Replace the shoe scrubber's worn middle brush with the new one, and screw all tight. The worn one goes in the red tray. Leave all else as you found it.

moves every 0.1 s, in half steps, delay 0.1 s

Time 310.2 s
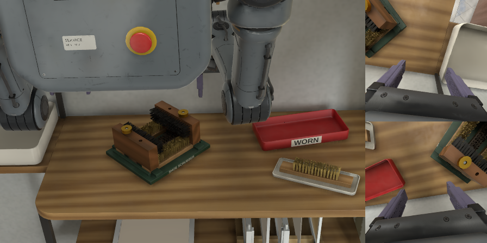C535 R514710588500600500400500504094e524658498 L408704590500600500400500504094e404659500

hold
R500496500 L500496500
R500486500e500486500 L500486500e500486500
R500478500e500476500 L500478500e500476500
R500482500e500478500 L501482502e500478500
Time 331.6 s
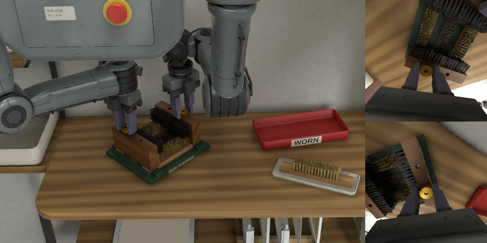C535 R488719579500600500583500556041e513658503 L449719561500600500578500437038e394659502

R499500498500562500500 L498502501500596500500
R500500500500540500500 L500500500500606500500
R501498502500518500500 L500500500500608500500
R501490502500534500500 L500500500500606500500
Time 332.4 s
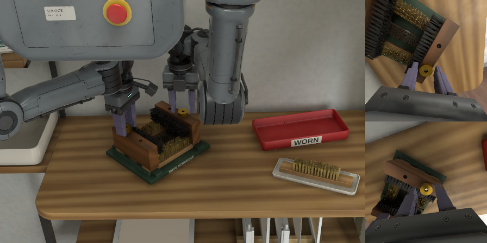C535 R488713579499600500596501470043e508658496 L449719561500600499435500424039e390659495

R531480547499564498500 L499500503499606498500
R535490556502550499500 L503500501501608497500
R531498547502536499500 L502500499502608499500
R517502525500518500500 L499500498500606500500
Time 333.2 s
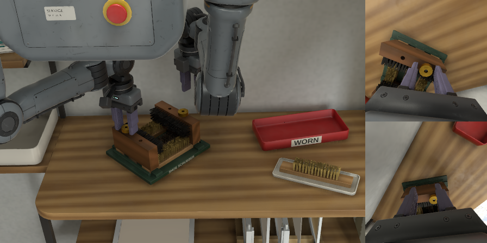C535 R495709590500600500569500428043e509657504 L449719561500600500421500562039e391659492

L500500500500608500500
L500500500500608500500
L500500500500606500500
L500500500500606500500
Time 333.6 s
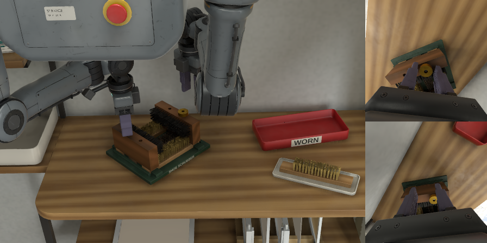C535 R495709590500600500569500428043e509657504 L449719561500600500501500600039e394659494

L500500500498606501500
L500500500498606501500
L503498501500608500500
L500500500500608500500
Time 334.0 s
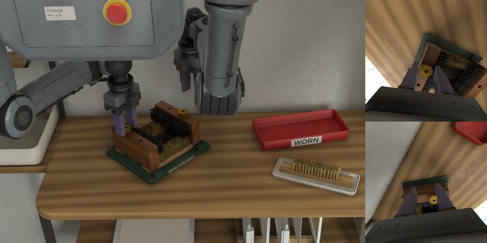C535 R495709590500600500569500428043e509657504 L449719561500600500573500568039e398659497

L500500500500606500500e514498511
L500500500499606498500e506500504
L500500500500606500500e503498501
L500500500500606500500e500500500
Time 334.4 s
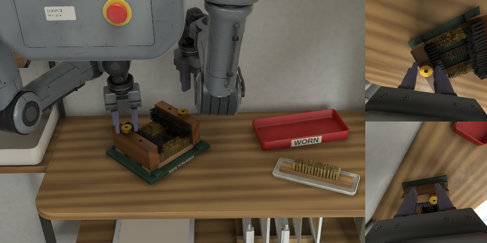C535 R495709590500600500569500428043e509657504 L449719561500600500600500503039e399659498

L500500500500608500500e502500499
L500500500500608500500e503500501
L500500500500600500500e501500502
L500500500500562500500
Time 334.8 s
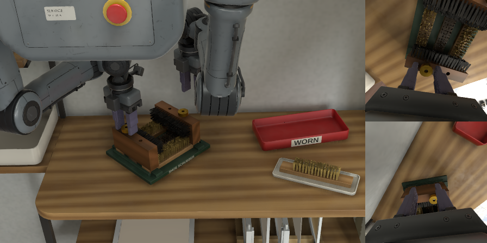C535 R495710590500600500569500428043e509657504 L449719561500600500564500423039e400659498

L500500500500522500500
hold
hold
L500500500500500500461
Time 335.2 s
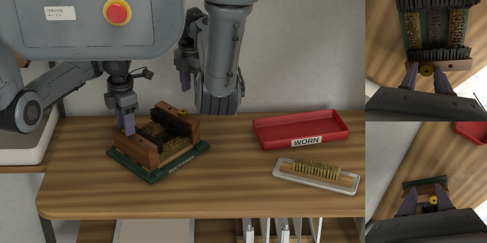C535 R495710590500600500569500428043e509657504 L449719561500600500549500413039e400659499

hold
hold
hold
hold
hold
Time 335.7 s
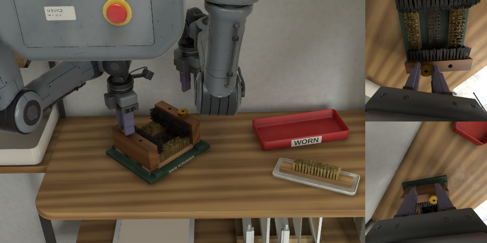C535 R495710590500600500569500428043e509657504 L449719561500600500548500413028e400659499

L500500500500492500500
L500500500500456500500
L500500500500416500500
L500500500500398500500
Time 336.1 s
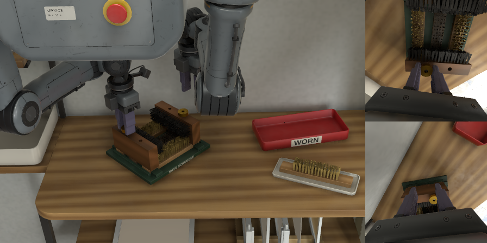C535 R495709590500600500569500428043e509657504 L449719561500600500567500426027e399659498

L500500500500396500500
L500500500500396500500
L500498500500396500500
L500498500500396500500
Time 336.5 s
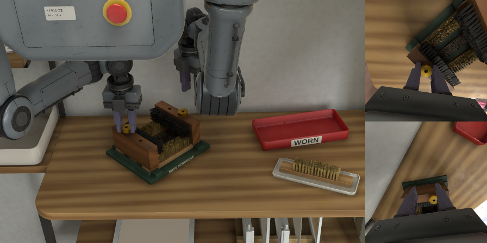C535 R495710590500600500569500428043e509657504 L449719561500600500600500496027e396659495

L500498500500396500500
L500498500500396500500
L500498500500396500500
L500498500500396500500
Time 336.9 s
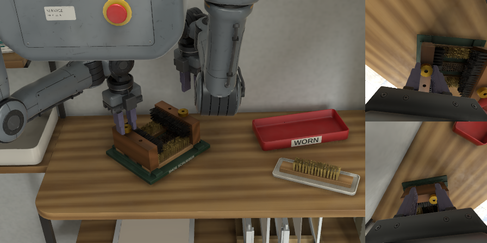C535 R495709590500600500569500428043e509657504 L449719561500600500566500575027e392659492

L500498500500396500500
L500498500498396501500
L500498500498396501500
L500498500500396500500
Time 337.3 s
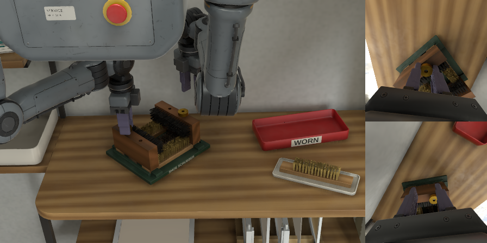C535 R495709590500600500569500428043e509657504 L449719561500600500502500600027e391659492

L500498500500396500500
L500498500498396501500
L500498500498396501500
L500498500500396500500
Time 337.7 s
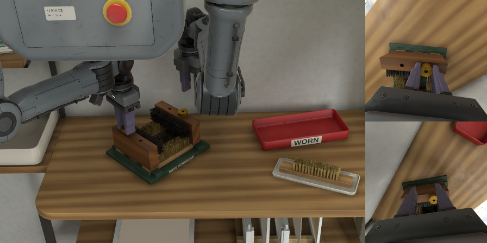C535 R495710590500600500569500428043e509657504 L449719561500600500424500565027e389659494

L500498500500396500500
L500498500498394501500
L500498500500396500500e511500521
L500498500500396500500
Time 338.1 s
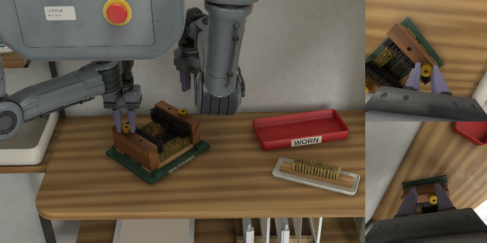C535 R495709590500600500569500428043e509657504 L449719561500600500400500500027e390659496

L500498500498396501500
L500498500500396500500
L500498500500396500500
L500498500500396500500
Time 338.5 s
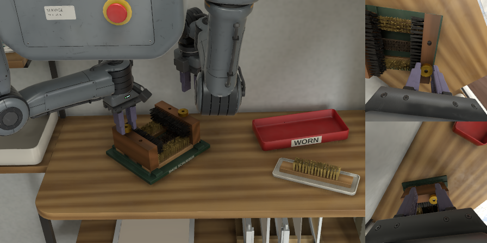C535 R495709590500600500569500428043e509657504 L449719561500600500437500422027e393659502

L500498500500396500500e505502511
L498498501500396500500e498502501
L498498501500394500500e498502501
L498498501500396500500e496500502
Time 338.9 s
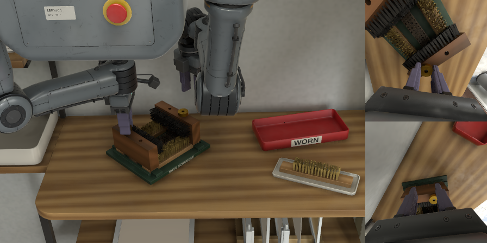C535 R495709590500600500569500428043e509657504 L449719561500600500511500401027e394659503

L500498500500396500500e498500501
L500498500500394500500e498500501
L500498500500402500500e498500501
L500498500500440500500
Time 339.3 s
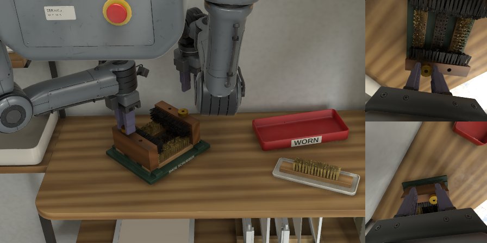C535 R495709590500600500569500428043e509657504 L449719561500600500577500437027e394659503

L498498501500478500500
hold
hold
L500498500500504500512
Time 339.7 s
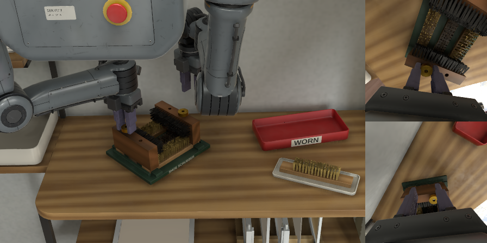C535 R495710590500600500569500428043e509657504 L449719561500600500583500444027e394659503

L500498500500508500500
L500498500500526500500
L500498500500548500500
L498500501500574500500
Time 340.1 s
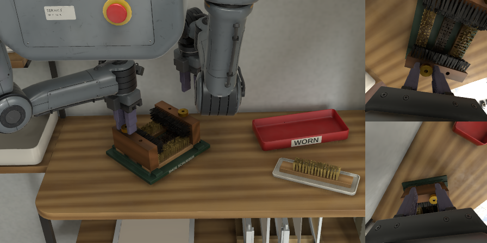C535 R495709590500600500569500428043e509657504 L449719561500600500574500433037e394659503

L498500501500596500500
L500500500500606500500
L500500500500606500500
L500500500499606498500
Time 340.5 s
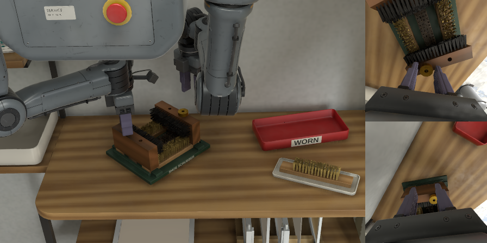C535 R495710590500600500569500428043e509657504 L449719561500600500511500401039e391659499

L499500498499606498500
L502500499500608500500
L500500500500608500500
L498500501499606498500
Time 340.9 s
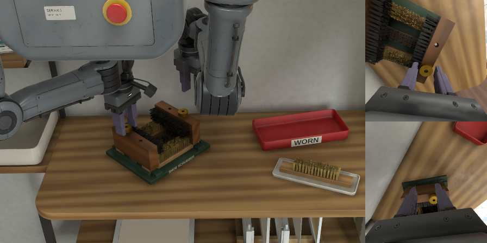C535 R495709590500600500569500428043e509657504 L449719561500600500428500431039e390659495

L500500500499606498500
L502500499500606500500
L502500499502606499500
L500500500500608500500
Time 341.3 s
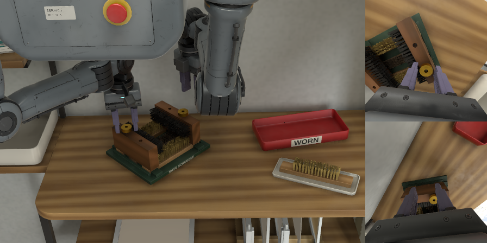C535 R495709591500600500569500428043e509657504 L449719561500600500400500505039e390659493

L500500500500606500500
L501498502499606498500
L500500500499606498500
L500500500500608500500
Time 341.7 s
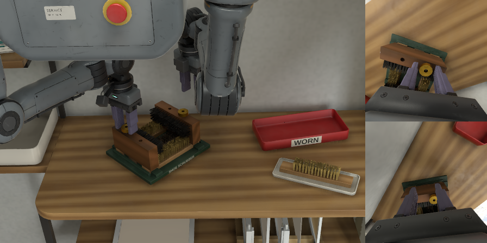C535 R495709590500600500569500428043e509657504 L449719561500600500435501576039e392659492

L500500500500608500500
L500500500500608500500
L500500500500606500500
L500500500500606500500
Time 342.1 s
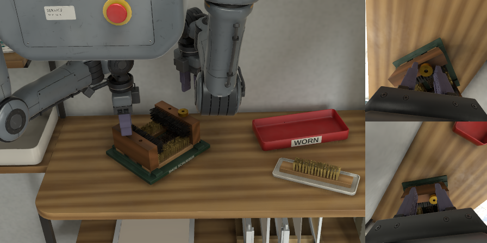C535 R495709590500600500569500428043e509657504 L449719561500600500501500600039e394659493

L501500502500606500500
L500500500500608500500
L500500500500606500500e527500518
L500500500500606500500
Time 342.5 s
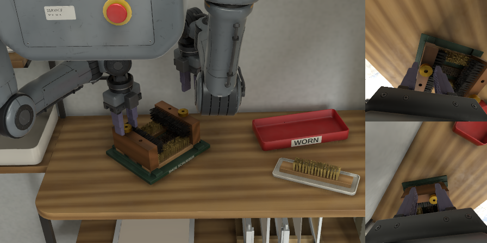C535 R495710590500600500569500428043e509657504 L449719561500600500580500560039e398659497

L500500500500608500500e513500507
L500500500498608501500e504498498
L499500498498606501500e502498499
L502500499499606498500e500500500
